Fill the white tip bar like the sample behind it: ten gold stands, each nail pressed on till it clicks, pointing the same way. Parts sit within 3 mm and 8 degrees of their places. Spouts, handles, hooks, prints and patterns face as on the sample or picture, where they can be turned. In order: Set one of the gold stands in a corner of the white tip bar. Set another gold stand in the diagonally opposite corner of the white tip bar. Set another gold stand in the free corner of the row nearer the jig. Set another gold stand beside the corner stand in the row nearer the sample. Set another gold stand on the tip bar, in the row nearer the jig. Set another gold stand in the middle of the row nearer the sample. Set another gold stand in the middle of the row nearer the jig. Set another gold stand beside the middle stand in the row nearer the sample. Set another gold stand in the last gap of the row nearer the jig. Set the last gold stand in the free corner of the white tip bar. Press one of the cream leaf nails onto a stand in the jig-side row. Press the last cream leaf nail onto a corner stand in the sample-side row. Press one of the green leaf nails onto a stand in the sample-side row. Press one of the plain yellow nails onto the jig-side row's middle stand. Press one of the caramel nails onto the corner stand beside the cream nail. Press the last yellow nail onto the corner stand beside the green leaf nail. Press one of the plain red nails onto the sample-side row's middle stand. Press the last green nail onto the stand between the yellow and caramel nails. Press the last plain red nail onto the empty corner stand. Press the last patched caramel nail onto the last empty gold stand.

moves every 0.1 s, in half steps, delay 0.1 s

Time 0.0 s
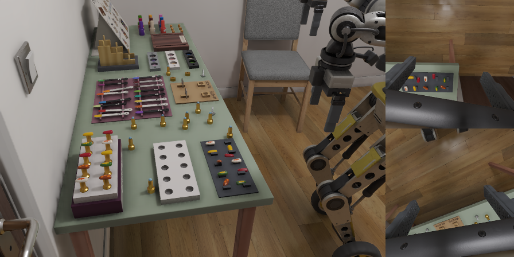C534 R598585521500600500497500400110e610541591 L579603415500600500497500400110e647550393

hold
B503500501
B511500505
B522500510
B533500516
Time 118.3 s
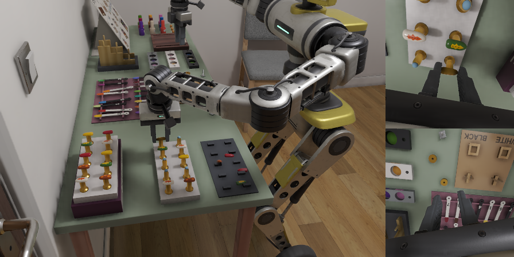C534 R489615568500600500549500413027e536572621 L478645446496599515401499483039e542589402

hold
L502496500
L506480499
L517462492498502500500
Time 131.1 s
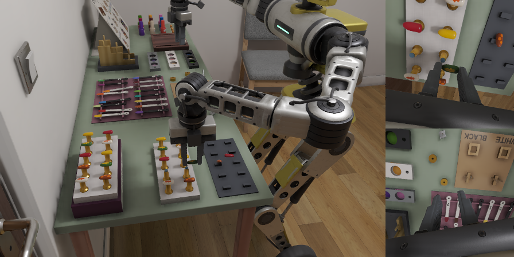C534 R489614568500600500549500413027e536572621 L500639414501600500599499516028e565585383

L496506499500500502500
L500500500
hold
L500500500
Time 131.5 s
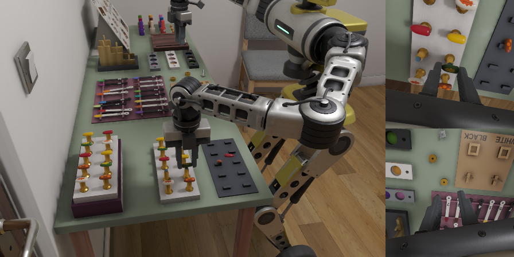C534 R489614568500600500549500413027e536572621 L498641414500600500598500518028e563586384

L500508500
L500516500
L500518500
L500518500
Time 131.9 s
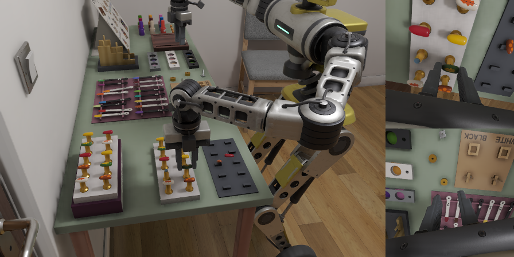C534 R489614568500600500549500413027e536572621 L498644414500600500598500518028e563587384

L500520500
L500528500
L500534500
L502540500
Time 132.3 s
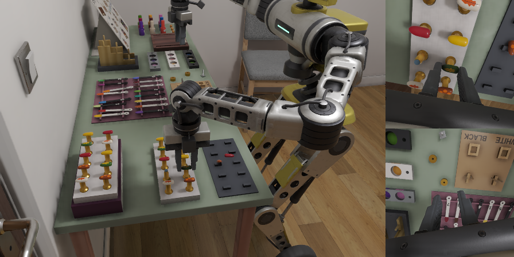C534 R490614568500600500549500413027e536572621 L497644414499600500598501518028e563587384

L504542499
hold
hold
L502520498
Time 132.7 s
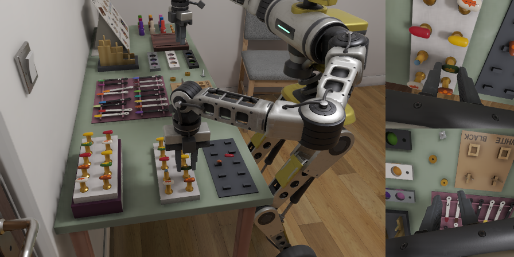C534 R490614568500600500549500413027e536572621 L497644414498600500598502518028e563588384

L502504498501500496513
L502500500
hold
hold
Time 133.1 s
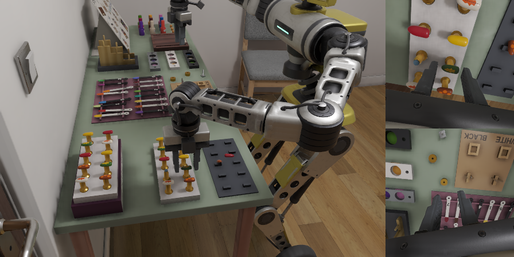C534 R489614568500600500549500413027e536572621 L498644414500600500598500518041e563588384

L500496500
L505478505500502500500
L516462512500506500500
L542468534500510500500e518484488
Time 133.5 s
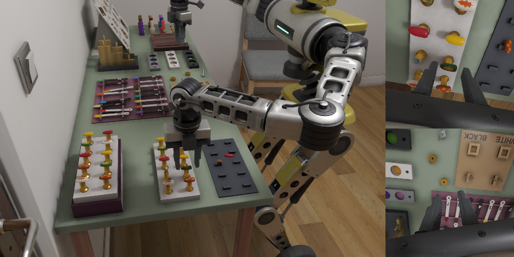C534 R489614568500600500549500413027e536572621 L499640416500600500599500516041e564586383

L565484554500514500500e522486487
L578496564500516500500
L579500566500516498500
L581500566500516498500
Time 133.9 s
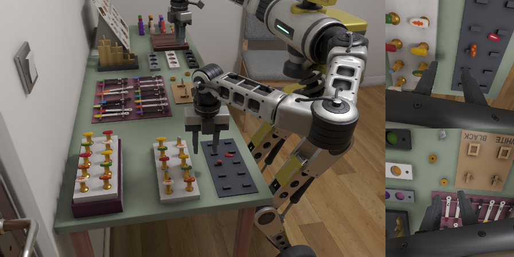C534 R489614568500600500549500413027e536572621 L515638428500600500600500505041e569585381

L578506564500514500500
L565528552500510500500
L549548539500506498500
L527552522
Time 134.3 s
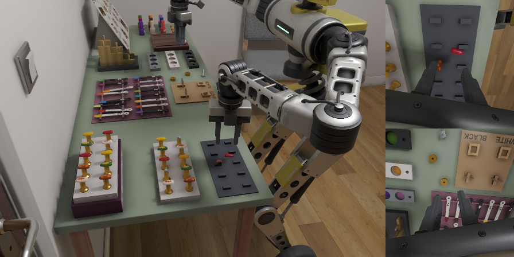C534 R489614568500600500549500413027e536572621 L529643440500600499600500497041e570588381

L509544507
L500526502
L498508500
hold
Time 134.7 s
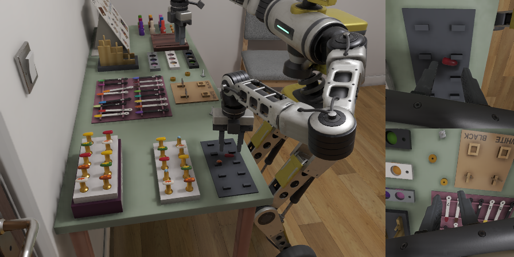C534 R489614568500600500549500413027e536572621 L530649441500600499600500496041e570591381

hold
L500514500
L500526500
L500530500
L500524500
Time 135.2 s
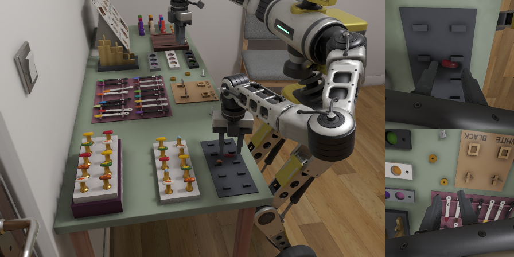C534 R489614568500600500549500413027e536572621 L530653441500600499600500496041e570593382

L500516500
L500506500502500500460
L500502500
L500502500500500500500
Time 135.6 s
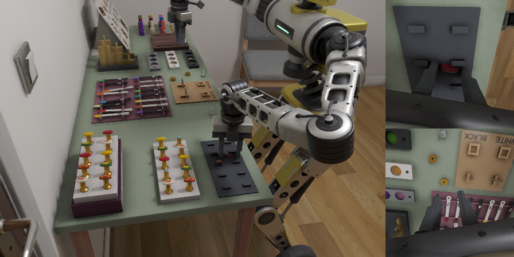C534 R489614568500600500549500413027e536572621 L530655441500600500600500496029e570594382

hold
L500500500500504500500
L500488500500518500500e496484497
L498472500500536500500
L496460501500554500500
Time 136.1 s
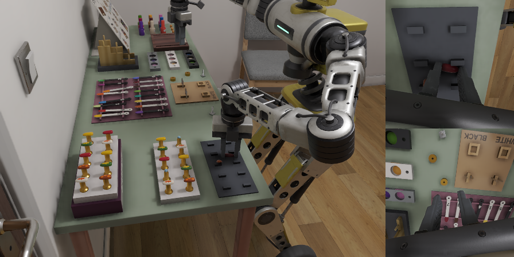C534 R489614568500600500549500413027e536572621 L530655441500600500600500491028e570592381

L492456501500566500500
L488458502500572500500
L483462504500574500500
L479466507500574500500
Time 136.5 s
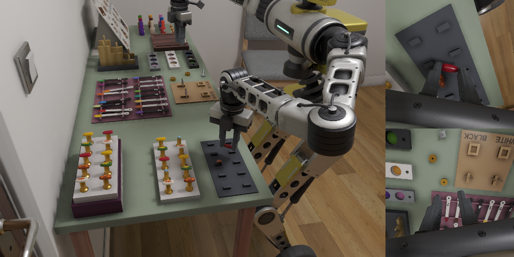C534 R489614568500600500549500413027e536572621 L528646441500600500585500447028e568588381

L475472507500574500500
L473480506500574500500
L469484508500574500500e476486511
L466490509500576500500e471486516
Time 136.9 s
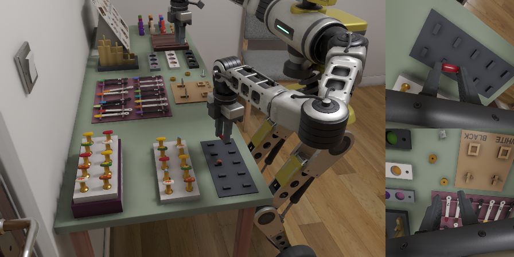C534 R489614568500600500549500413027e536572621 L523640442500600500544500410028e564585383

L467494507500576500500
L467498507500574500500
L465500507500574500500
L464500509500576500500
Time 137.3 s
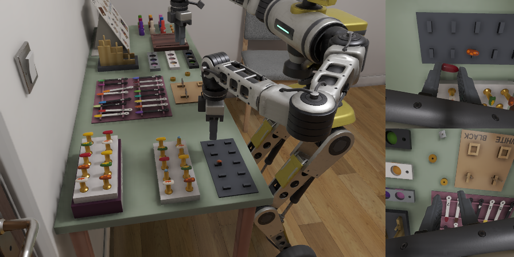C534 R489614568500600500549500413027e536572621 L515638444500600500483500401028e557584387

L464500509500576500500
L464500509500576500500
L462500509500574500500e477492517
L460502510500574502500
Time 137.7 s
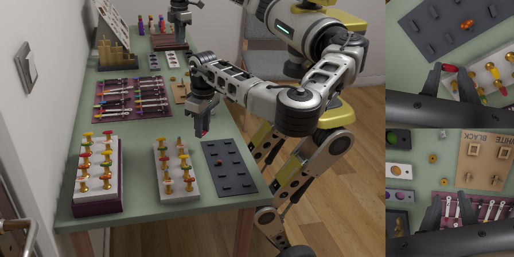C534 R489614568500600500549500413027e536572621 L508638446501600500438500421028e553584390

L456502512502574502500
L452504511502572500500
L452506511500566500500
L458514510500540502500
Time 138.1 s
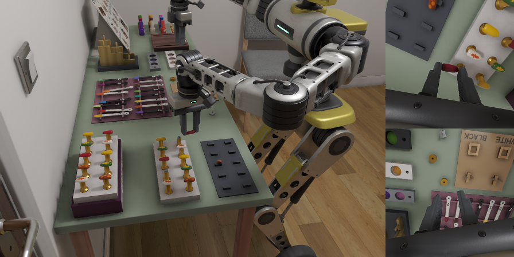C534 R489614568500600500549500413027e536572621 L497639448501600500404501470028e546583397

L469520508500514502500
L483514504
hold
L500500500500500500500
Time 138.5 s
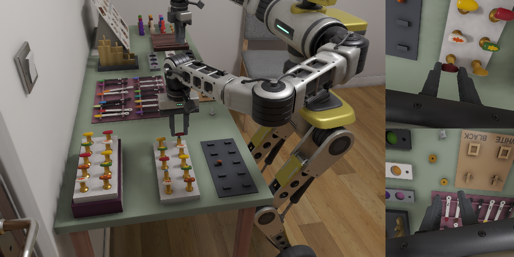C534 R489614568500600500549500413027e536572621 L492641450500600500402500482028e543584400

hold
L500502500
L500508500
L500516500
L500520500
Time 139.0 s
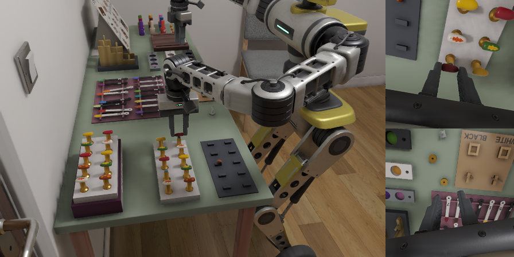C534 R489614568500600500549500413027e536572621 L492643450500600500402500482028e543585400

L500518500
L500522498
L500530498
L502536498
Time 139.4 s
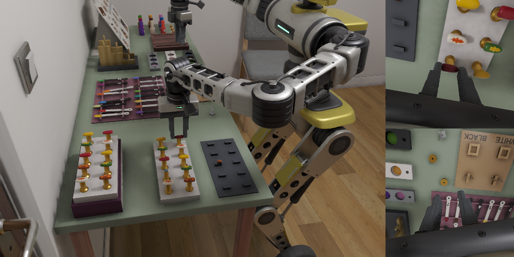C534 R490614568500600500549500413027e536572621 L491644450499600500402499482028e543586400

L502542498
L502542498
hold
hold
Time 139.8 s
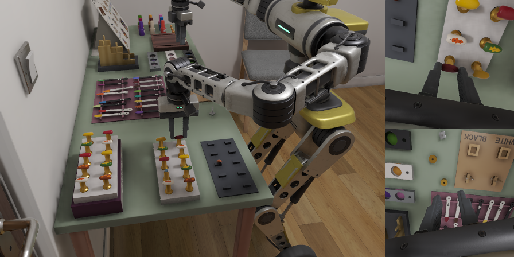C534 R490614568500600500549500413027e536572621 L491644450499600499402499482028e543586400

L502522498e500502500
L502506498501500496513e500492498
L502502500
L500492500
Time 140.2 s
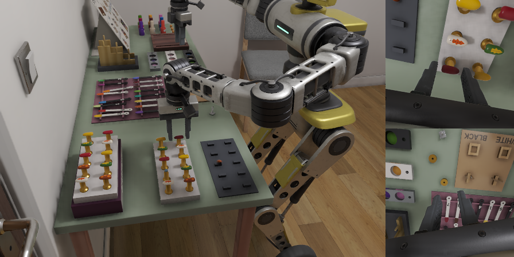C534 R489615568500600500549500413027e536572621 L491645450501600500402501482041e543585400

L507478495
L516470486500500500460
L539476469
L561488452
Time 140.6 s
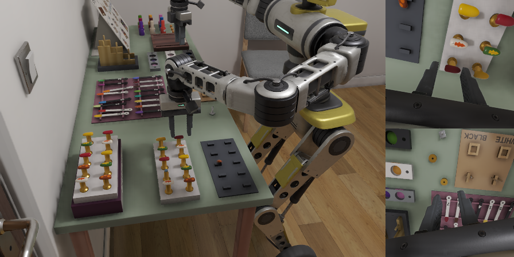C534 R489614568500600500549500413027e536572621 L496640447501600500402500482007e547583396

L575498442
L578500438500500500500
L578500438
L577504440
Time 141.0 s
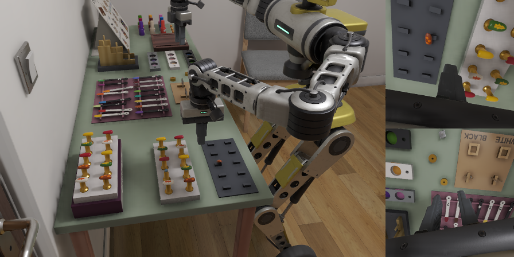C534 R489614568500600500549500413027e536572621 L512640434500600500402500482000e564583383

L564522451
L546540464
L523546481
L509542493
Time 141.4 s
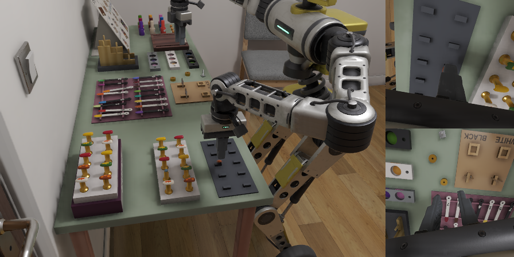C534 R489614568500600500549500413027e536572621 L523646426500600500402500482000e576585378

L500524498
L498508500
hold
hold
L502508500
